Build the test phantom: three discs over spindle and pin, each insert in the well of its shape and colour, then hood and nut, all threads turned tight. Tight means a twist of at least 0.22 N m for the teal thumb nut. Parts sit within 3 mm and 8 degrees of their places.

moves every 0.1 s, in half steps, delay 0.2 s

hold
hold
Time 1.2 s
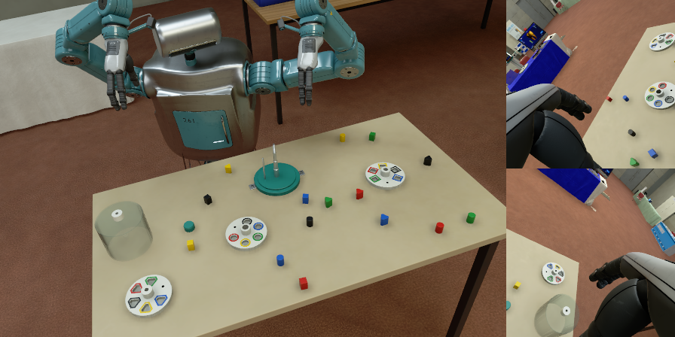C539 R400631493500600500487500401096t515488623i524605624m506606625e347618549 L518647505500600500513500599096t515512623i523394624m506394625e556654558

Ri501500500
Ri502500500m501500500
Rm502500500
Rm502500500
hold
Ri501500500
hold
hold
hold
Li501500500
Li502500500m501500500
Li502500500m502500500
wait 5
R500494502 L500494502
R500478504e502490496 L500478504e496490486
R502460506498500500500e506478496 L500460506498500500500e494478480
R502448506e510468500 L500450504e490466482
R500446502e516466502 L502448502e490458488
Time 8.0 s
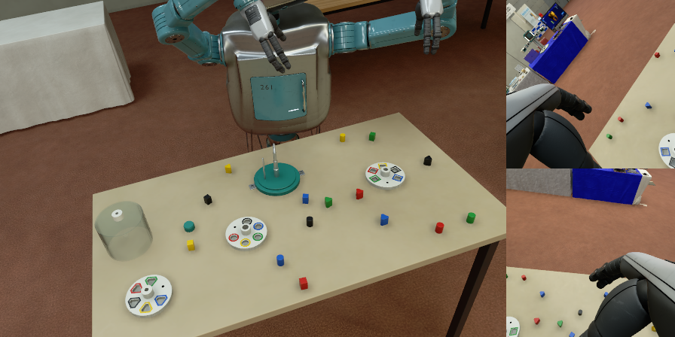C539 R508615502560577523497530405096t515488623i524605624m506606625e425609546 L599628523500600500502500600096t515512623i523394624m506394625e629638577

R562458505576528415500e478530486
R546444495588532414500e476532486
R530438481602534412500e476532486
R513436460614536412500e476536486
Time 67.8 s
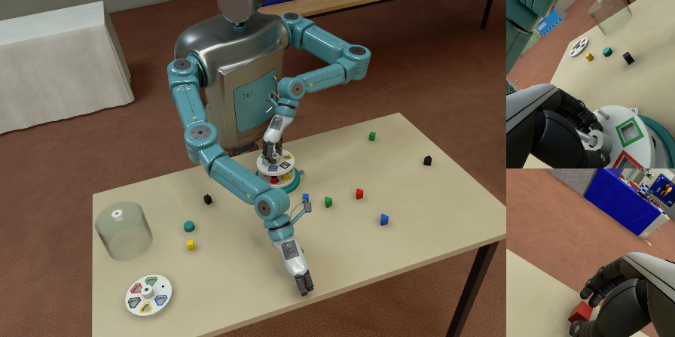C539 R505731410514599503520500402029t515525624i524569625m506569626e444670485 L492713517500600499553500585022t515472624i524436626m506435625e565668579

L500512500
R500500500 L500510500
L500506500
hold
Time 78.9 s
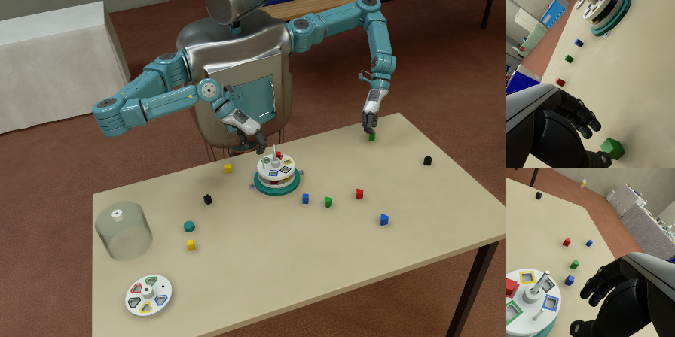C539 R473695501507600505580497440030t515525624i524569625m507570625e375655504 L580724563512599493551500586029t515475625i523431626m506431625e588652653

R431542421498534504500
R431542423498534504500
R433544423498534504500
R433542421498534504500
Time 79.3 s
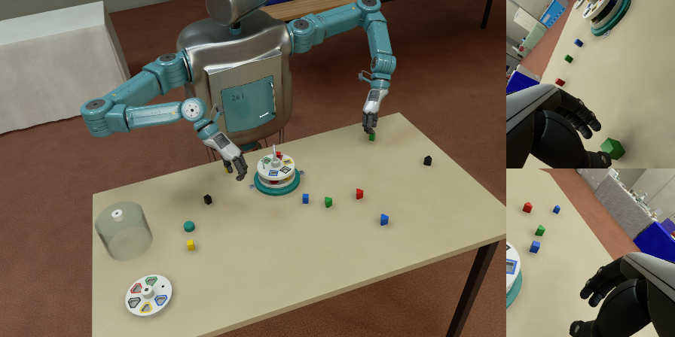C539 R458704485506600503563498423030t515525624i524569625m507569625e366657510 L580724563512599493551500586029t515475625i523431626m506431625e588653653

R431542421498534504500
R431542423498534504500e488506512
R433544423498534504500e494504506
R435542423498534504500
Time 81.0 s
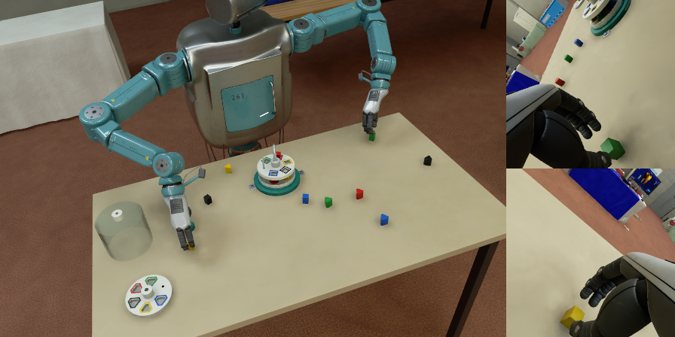C539 R427728448500600499513499401030t515525624i524569625m507569625e363664513 L580724563512599493551500586029t515475625i523431626m506431625e589652653

R500510500
R500504500
hold
hold
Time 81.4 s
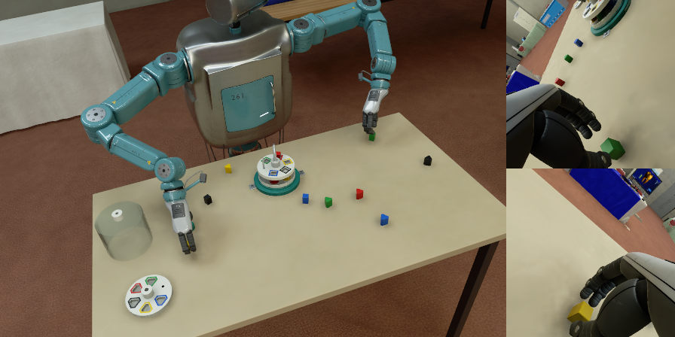C539 R427731448500600499514499401030t515525624i524569625m507569625e364665512 L580724563512599493551500586029t515475625i523431626m506431625e589652653

Rt500503500i500497500m500497500
Rt500505500i500495500m500495500
Ri500495500
Rt500504500i500495500m500495500
Rt500504500i500496500
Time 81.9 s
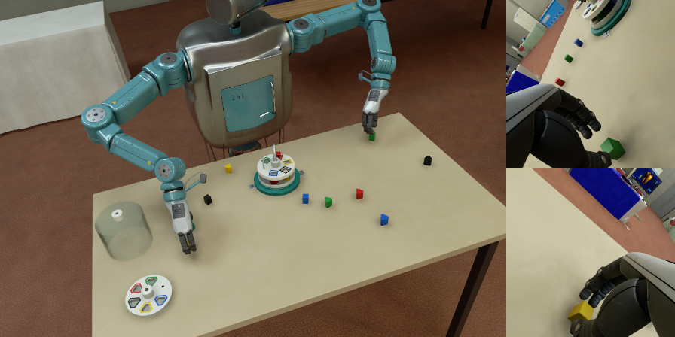C539 R427731448500600499513499401024t515527624i524567625m507566625e364665512 L580724563512599493551500586029t515475625i523431626m506431625e589652653

Rt500502500i499498500m500499500
Rt501507498i499496499m499497499
Rt501513496i499494498m499494498
Rt501513496i499493498
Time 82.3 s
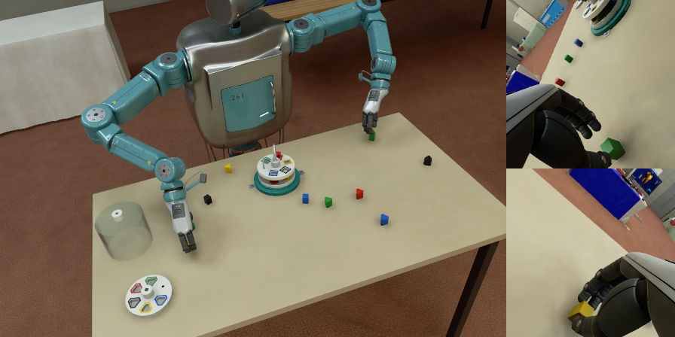C539 R427731448500600499513499401016t515531624i524562626m507562625e364665512 L580724563512599493551500586029t515475625i523431626m506431625e589652653

R500496500t501513496i499492497m500493497
R502480502
R508462506500498500500t501512497i499493498
R526444522m500495498
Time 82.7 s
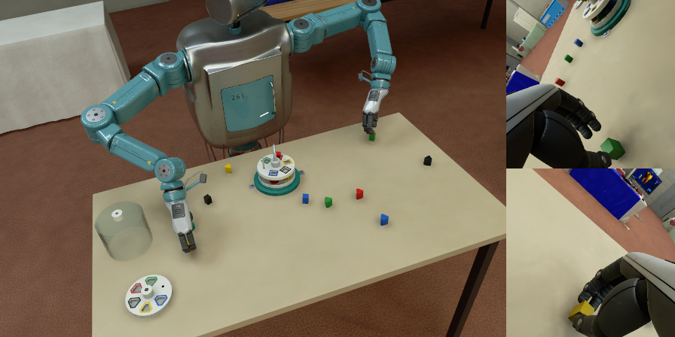C539 R427731448500600499513499401013t515533624i524561625m506561625e364665512 L580724563512599493551500586029t515475625i523431626m506431625e589652653

R545436543500496500500i499494498e504476494
R563440559500496500500t501510497i499495499
R571450565502496500500t500509498i499496499m499496499
R575460569502496500500t500507498
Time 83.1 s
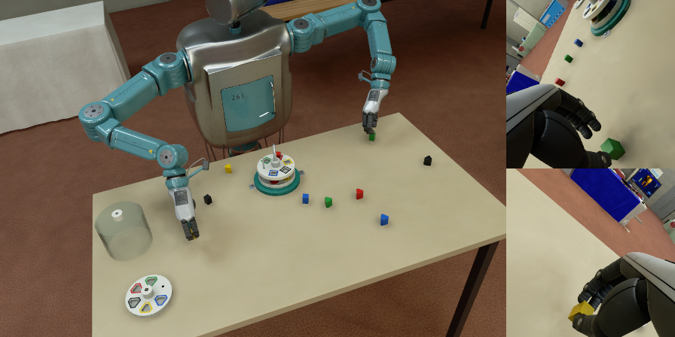C539 R433719454500600499515499401013t515532624i524561625m507561625e364660511 L580724563512599493551500586029t515475625i523431626m506431625e589652653

R575462571500494500500t500506498i499497499m500497499
R575462571t500505498i500497499e551488467
R577464571502496500500t500504499i500498499m500498499e563484463
R577464571502496500500t500505499i500497499e571484463
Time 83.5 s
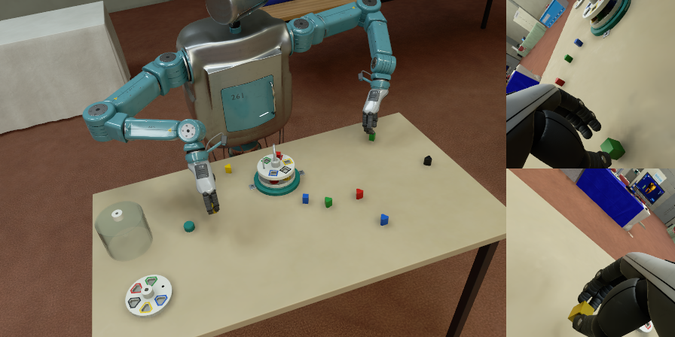C539 R449710469500600499519499402014t515532624i523561625m506561625e373659506 L580724563512599493551500586029t515475625i523431626m506431625e589652653

R577464571502494500500t501508498m500497499e577486467
R577464571t501510497i499496499m500496498e587484470
R577464573500496500500e593482472
R577464571500496500500i499495499e598480478
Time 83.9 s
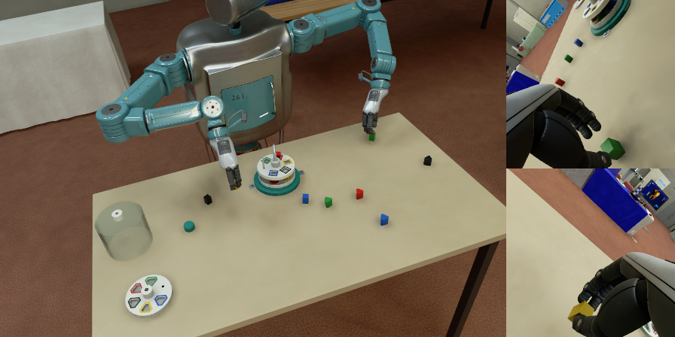C539 R463703482501600499521499402014t515532624i524561625m507561625e384657500 L580724563512599493551500586029t515475625i523431626m506431625e588653653

R577464571500494500500e602472486
R577464571m499495498e604448496
R577466573502496500500e602422508
R577472573502494500500t500508498e600418520
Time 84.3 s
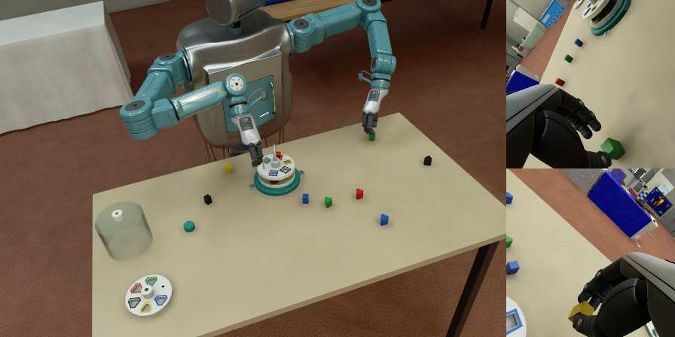C539 R481695500501600499525499403013t515533624i524561626m507561625e410649495 L580724563512599493551500586029t515475625i523431626m506431625e589652653

R575488571e600444526
R563518559500496500500
R549550545500496500500m500496499
R528578525t501508498i499496499
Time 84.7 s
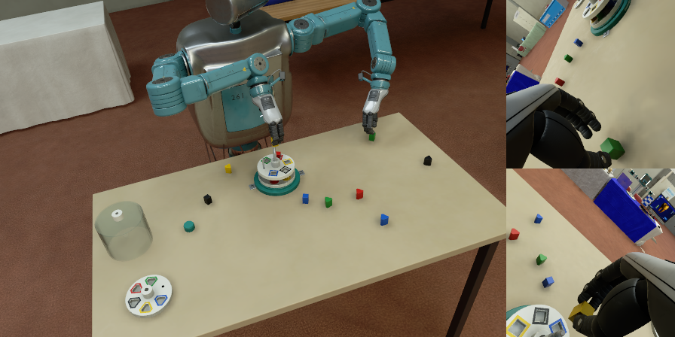C539 R497691515500600500528500404013t515532624i524560625m506561625e431638500 L580724563512599493551500586029t515475625i523431626m506431625e589652653

R510592510t501507498m500497499
R500580502i500497499
R498556500t500506499
R500528500t500505499e502510500
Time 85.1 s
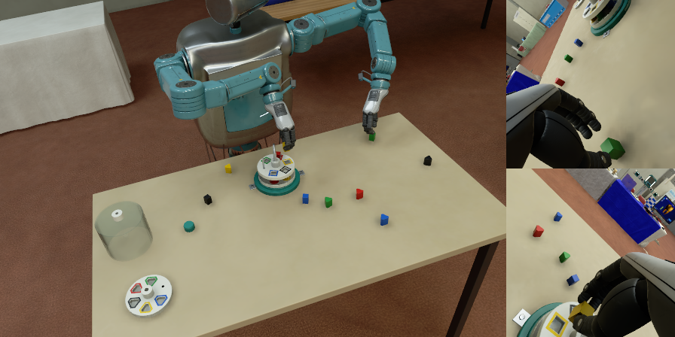C539 R502707520500600500529500404014t515532624i524561626m506561625e437648500 L580724563512599493551500586029t515475625i523431626m506431625e588652653

R500510500m500498499
R500500500
Rt501505499i499498499
R500502500t501504499
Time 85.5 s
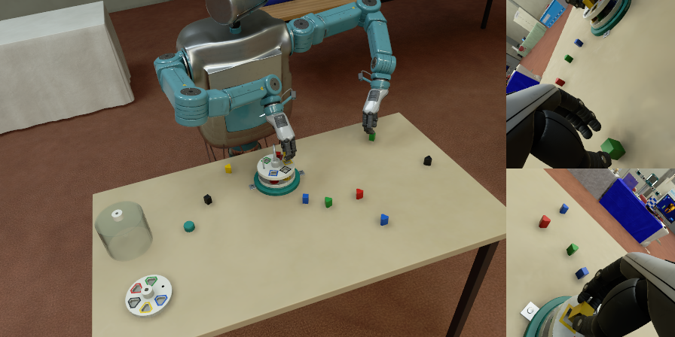C539 R502712520500600500529500404014t514531624i524561625m506561625e438649500 L580724563512599493551500586029t515475625i523431626m506431625e589652653

R502506500 L502508498
R502510500498500500500t500506498 L502516498500502500500
R502510500t500507498i500496499m500497499 L502524498
R500508500t500508498 L502526500
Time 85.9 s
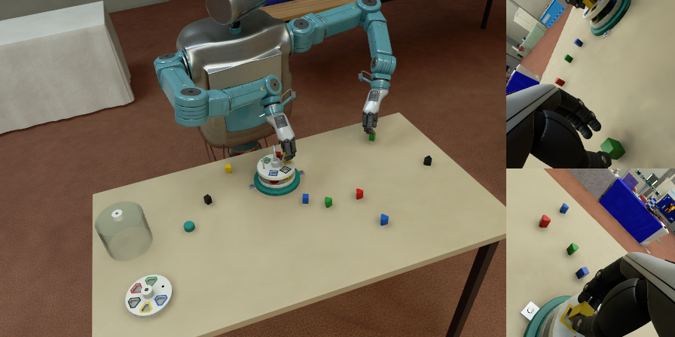C539 R502713520500600500529500404015t515531624i524561625m506561625e438650500 L581725563512599493551500586029t515475625i523431626m506431625e589653652

R500510498t501509498i499495499m500496499 L500524500
R500512498 L500518500
R500512500 L500510500
R500512502t501507498
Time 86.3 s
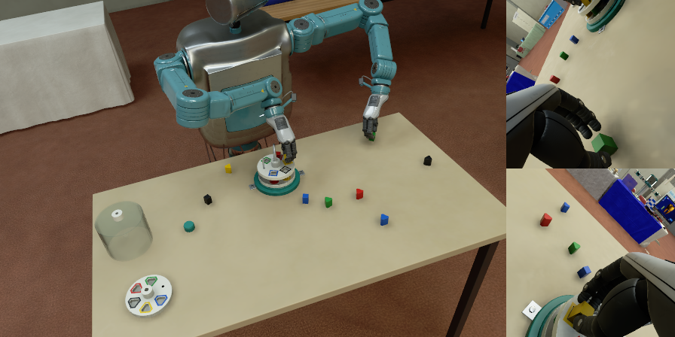C539 R502715519500600499529499404014t514532624i524561625m506561625e438651500 L581730563512599493552500586029t515475625i523431626m506431625e590653650

Rt501505499i500497499m500497499
Rt501504499m500498499
Rt500504499i500498499
Rt500503499m500499499
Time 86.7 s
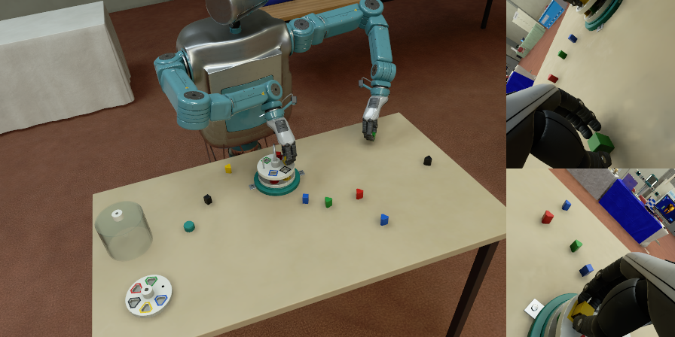C539 R502717520500600499529499404014t515531624i524561625m506561625e439652500 L581731563512599493552500586029t515475625i523431626m506431625e590654650

Ri499499500m500499500 Lt500496500i500503500m500503500
Rt500501500i500499500 Lt500494500i500506500m500505500
Rt500499500i500501500m500501500 Lt500494500m500505500
Lt500496500i500505500m500505500
R500498500t500498500i500502500m500502500 Lt500497499i500502499m500502499
R500482500t500497500i500503500m500503500 Lt501491497i500505498m500504498
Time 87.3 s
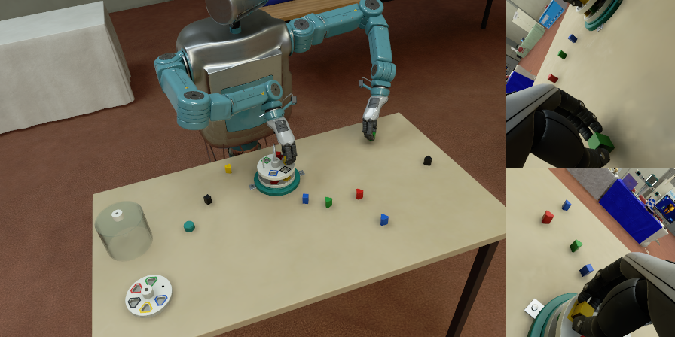C539 R502717520500600499529499404016t514531624i524561626m506562625e439652500 L581731563512599493552500586019t515470625i523436626m506435625e590654650

R500460498t500495500i500506500m500506500 Lt501486496i499507498m500506498
R500432500t501495500i500506500m500506500 Lt501486496i499507498m500506498
R500408500t501497500e492444504
R496396498e484436504 Li499508498m500507498
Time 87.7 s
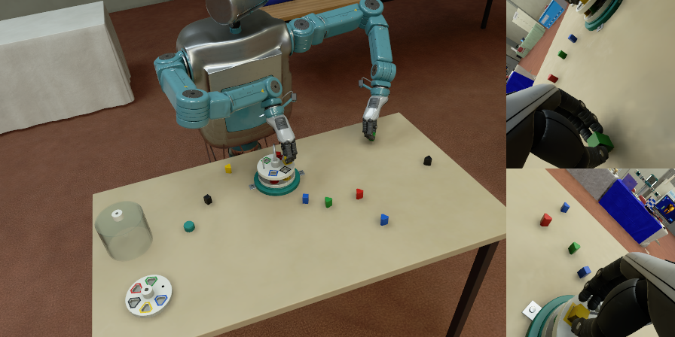C539 R502711519500600499529499404025t514526624i524567625m507567625e438648500 L581731563512599493552500586014t515467624i524438625m506438625e590654650

R490400492e476426508 L500496498i499507498m500506498
R468426475e450434501 L498480498t501489497
R447458457e424462491 L490462494500502500500t501490497i499505498m499504498
R429494441e400496480 L468444477500504500500t501492498i499504499
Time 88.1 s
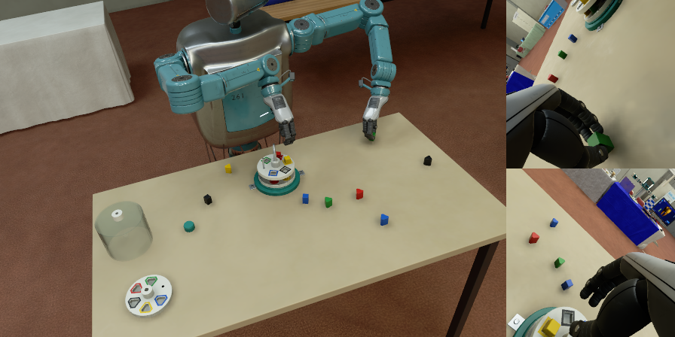C539 R501691518501600499529499404030t515524624i524569626m507570625e431634501 L581731563512599493552500586014t515467624i524439625m507438625e590653651

R423520433e396516482 L447436459500504500500t501493498m499503499
R421536432 L429442447500504500500m500503499
R421542434 L419454440500506500500
R421542434 L415460436500506500500
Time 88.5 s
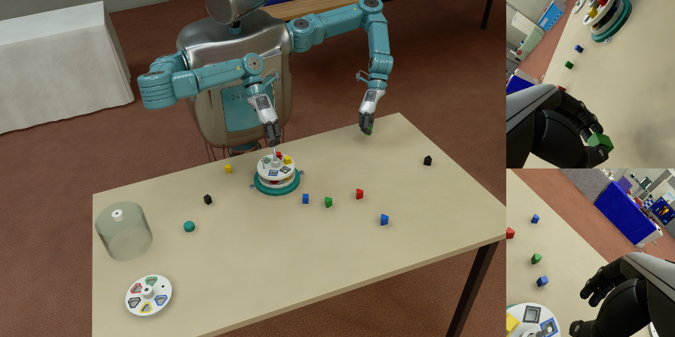C539 R486691506501600499529499404030t515524624i524569626m507570625e410636497 L573719557512599492554500584014t515467624i524438625m506438625e592654647

R421542434 L413464436500506500500t501493498i500504499
R423542435 L413466436500506500500
R423542435 L411466438498506500500e512512388
R423542437 L409466442498506502500t501494498e502506384
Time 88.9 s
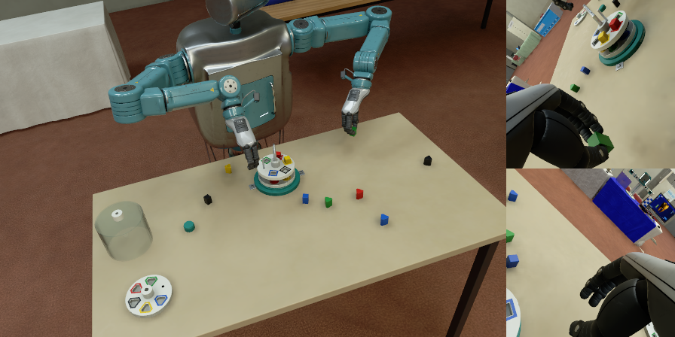C539 R469699492500600499529499404030t515524624i524569626m507570625e388644499 L555711544512599492557500582014t515467624i524439625m506438625e597659627

R427538441 L407464448500506502500e494500382
R443530453 L403464458500504500500
R461520465 L401464464500504500500t501492498
R480512484 L399464472498506500500t501490497i499505498m500504498
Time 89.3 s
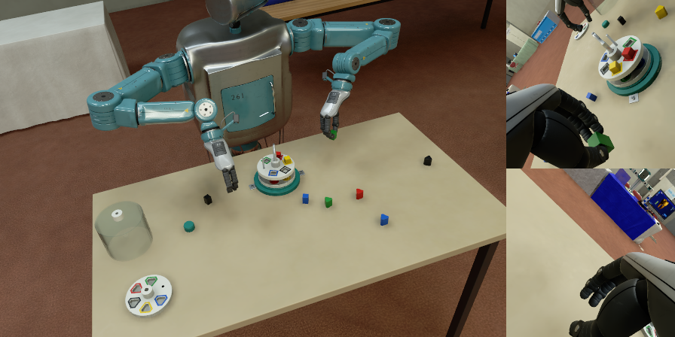C539 R454708479500600499529499404030t515524624i524569626m507570625e372650506 L536703532511599492561500579015t515468624i524439625m506438625e596659602

L396464480498506500500
R500500500 L394462486500506502500e448474395
L394464488500506502500t501489497i499506498m499505498
L392472490500506500500t502487496m499506498
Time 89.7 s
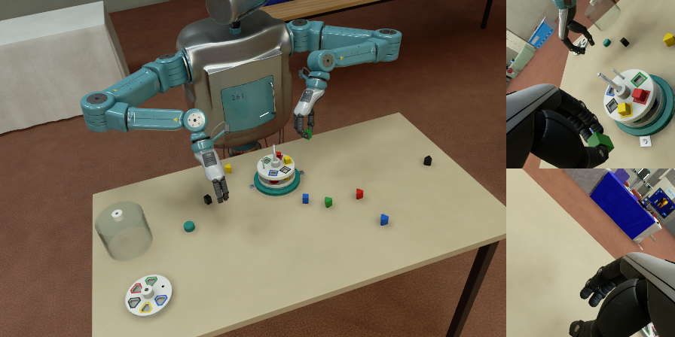C539 R450710476500600499529499404030t515524624i524569626m507570625e370651507 L514696527511599491564500577014t515467624i524439625m507438625e588656579

L394484492500506500500i499507498
L408514492500506500500
L428546493498506502500
L460578495498504502500
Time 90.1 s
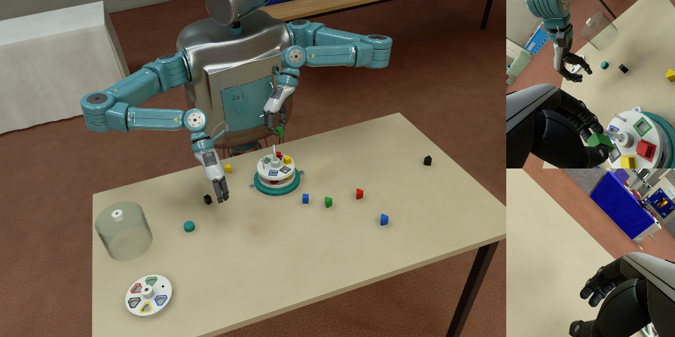C539 R450710476500600499529499404030t515524624i524569626m507570625e370651507 L492691524511599491567500574014t515467624i524439625m506438625e572653560

L486594500e492556498
L500584502
L502558502
L502530500t501488497m500505498
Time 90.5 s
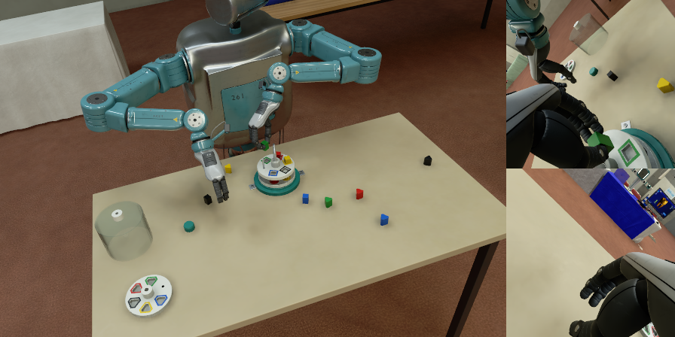C539 R450710476500600499529499404030t515524624i524569626m507570625e370651507 L484705524510599490568500573014t515467624i524439625m506438625e568661557

hold
hold
Lt501489497i498506499
L500500500t501491498i499505499m500504499
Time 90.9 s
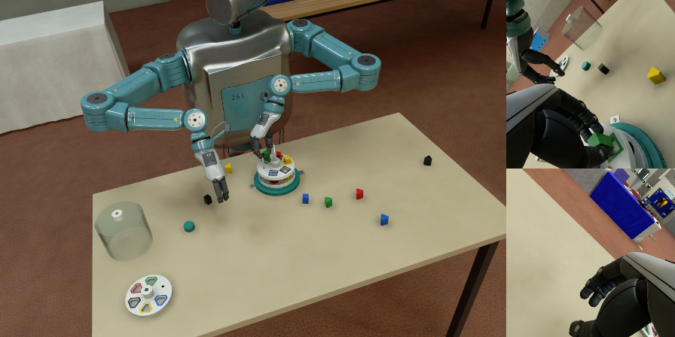C539 R450710476500600499529499404030t515524624i524569626m507570625e370651507 L484713524510599490568501573014t515467624i524439625m506438625e569666558

L500504500500498500500t501492498m500503499
L498508502500496500500t501493498i499504498m500502499
L498508502t501495499i499503499
L500508500t501496499i499502499m500501499
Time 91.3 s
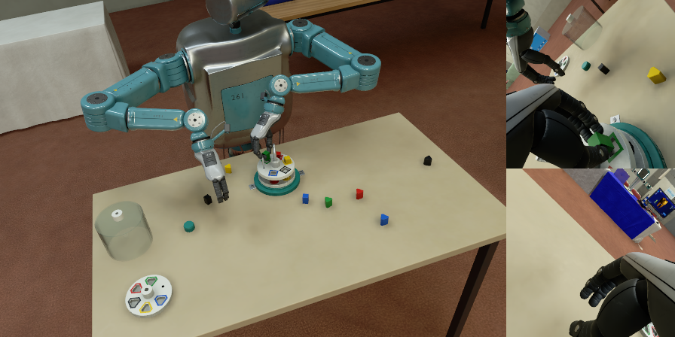C539 R450710476500600499529499404030t515524624i524569626m507570625e370651507 L484713524510599490568501574014t515467624i524439626m506438625e569667558

L502510500
L500512500t500495498i500503499
L500512500t500493498i500504499m500503499
L500512500t501491498i499505499m500504499
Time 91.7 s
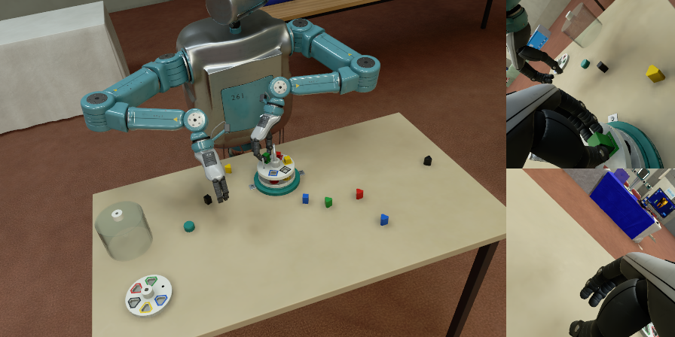C539 R450710476500600499529499404030t515524624i524569626m507570625e370651507 L484715524510599490567500574015t515468625i523438625m506438625e568668558

Lt501488496i499506498m500505498
hold
Lt501490497
Lm499504499
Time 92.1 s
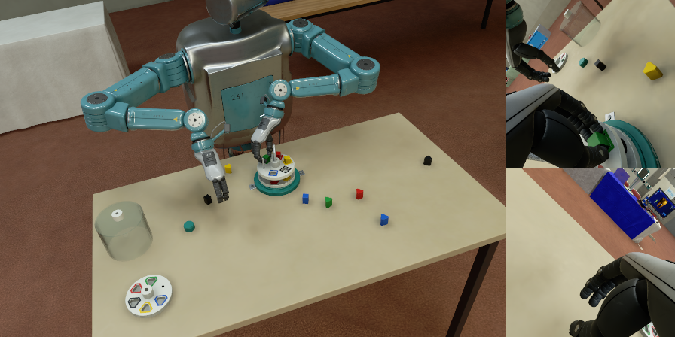C539 R450710476500600499529499404030t515524624i524569626m507570625e370651507 L484717524510599490567501574014t515467624i524439625m507438625e568669559

R500500500502502500500i500499500m500499500 Lt501492498i499505499
R498502504502506500500 Lt500497500i500501500m500501500
R494506508500512500500 Lt500501500i500499500m501500500
R490510514498522500500 L500502500i500499500m501498500
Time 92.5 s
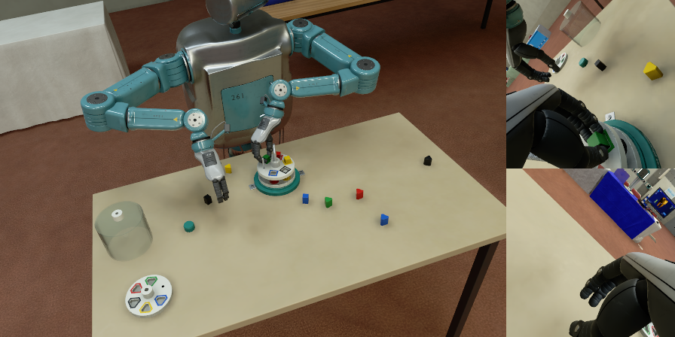C539 R450710476500600499529499404030t515524624i524569626m507569625e370651507 L484717524510599490567501574014t515467624i524439625m506438625e568669559

R486514516500532502500 L500498500t500501500i500498500m500498500
R484514520500536502500 L500484500t500502500i500497500m500497500
R484516520500536500500 L500462500t500506500i500494500m500495500
R484516522500536500500 L498434500
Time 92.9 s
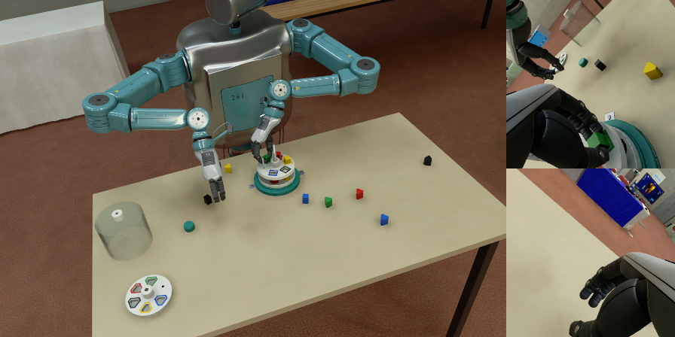C539 R448712479500600499510499401029t515524624i524568625m507569625e373652505 L484717524510599490567501574018t515469624i524437625m507436625e568669559

R484516522500536500500 L500410500500498500500e498438490
R484516522500536502500 L504398500502494500500t500502500m499499500e498428492
R484516522502536502500 L510400500502490502500e502432500
R484516520502538500500 L534422499502484502500
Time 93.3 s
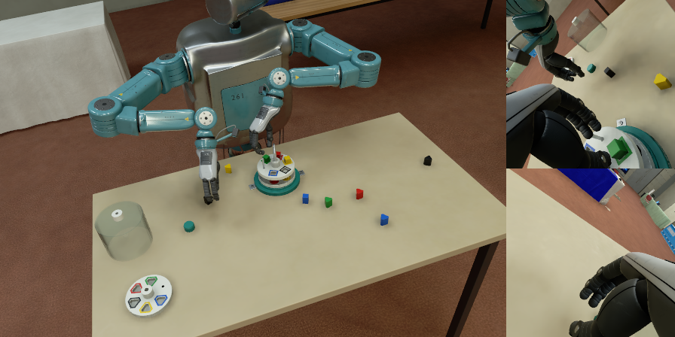C539 R444715483500600499484499401029t515524624i524568625m507569625e377655503 L484702524510599490566501575028t515475624i524431625m507431625e568657557

R484516520500538500500e522510490 L562450497502478502500
R484516522500536502500e522508490 L588484498504472504500
R484516522500536502500e522498488 L600510498504470504500
R484516522500538500500e522496490 L604528498502470504500
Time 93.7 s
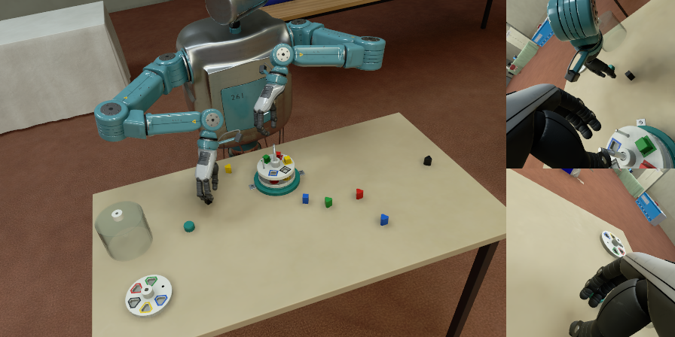C539 R441718487500600500461500408029t515524624i524568625m507569625e380656502 L491688524510599492558501581029t515475624i524431625m506431625e573650561

R484514520500536500500e522490490 L602536496502470504500
R484514522502536500500e520490492 L600538498502470504500
R486514520502534500500e520488492 L602538498502470504500
R488512514500526500500e516492496 L602536496502470504500
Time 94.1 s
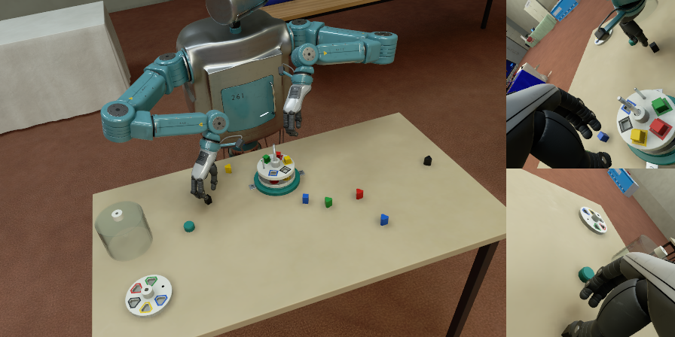C539 R437722492500600500435500424029t515524624i524568625m507569625e386655499 L515693523507600497536501593029t515475624i524431625m506431625e588656580

R492508510500518502500e510494496 L602538498502470504500
R494504506e506496498 L600536498502472504500
R498502502500504500500 L602536498500472504500
L600536498500470504500
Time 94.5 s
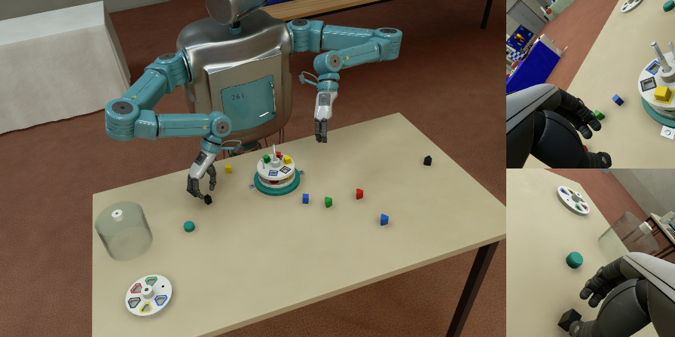C539 R435724495499600500423500436029t515524624i524568625m507569625e388654499 L536701523504600499515500599029t515475624i524431625m506431625e595660597

L592534498500472502500
L572526497500478502500
L550518499500486502500
L526510500500492500500
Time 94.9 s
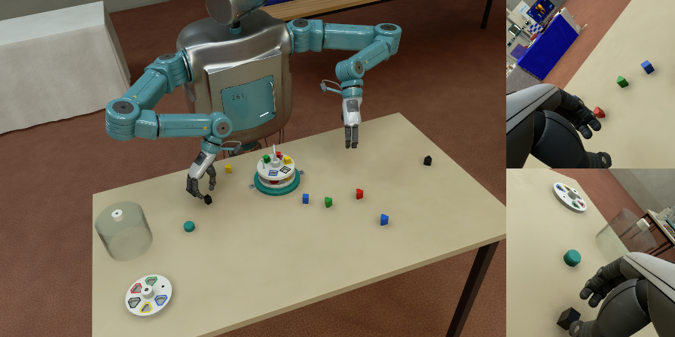C539 R434724495500600500422500437029t515524624i524568625m507569625e388654499 L556708523501600500495500600029t515475624i524431625m506431625e597662608

hold
L500500500500500500500
hold
hold
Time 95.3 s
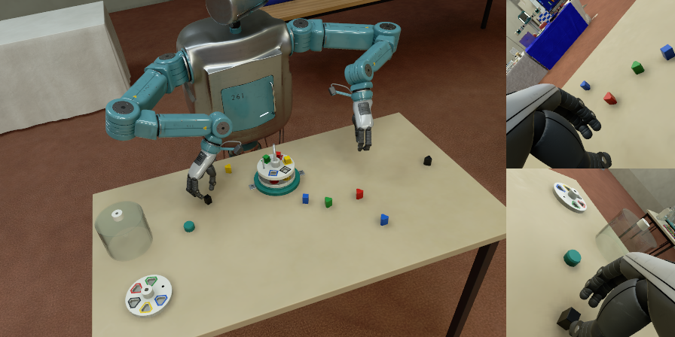C539 R434724495500600500422500437029t515524624i524568625m507569625e388654499 L561710523500600500490500600029t515475624i524431625m506431625e597662610

R502506500500494500500
R502514500500490500500
R500524500500490500500
R500526500
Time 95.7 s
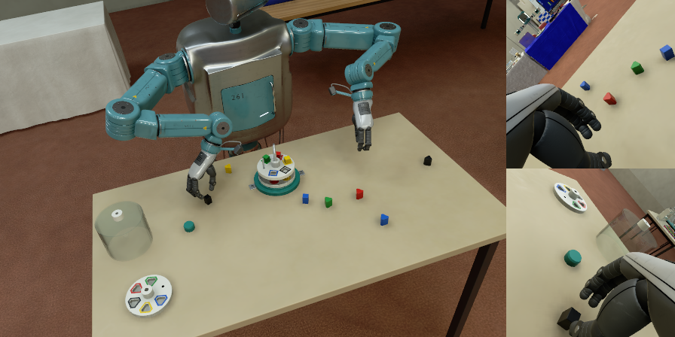C539 R435725495500600500424500435029t515524624i524568625m507569625e388655499 L561710523500600500490500600029t515475624i524431625m506431625e597662610

R500524498
R500518500
R500510500
hold
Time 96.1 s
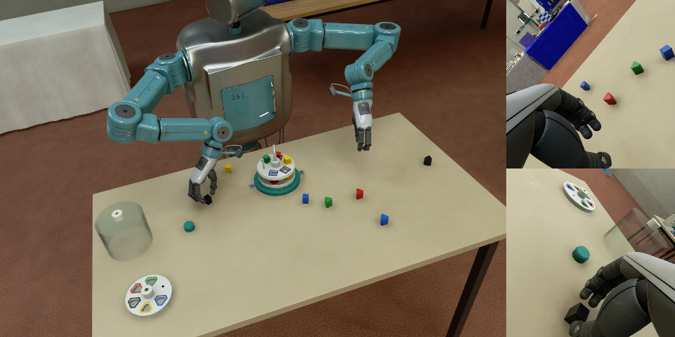C539 R435730495500600500426500432029t515524624i524568625m507569625e388657498 L561710523500600500490500600029t515475624i524431625m506431625e597662610

hold
hold
Rt500505500i500494500m500495500
hold
Rt500505500i500494500m500495500
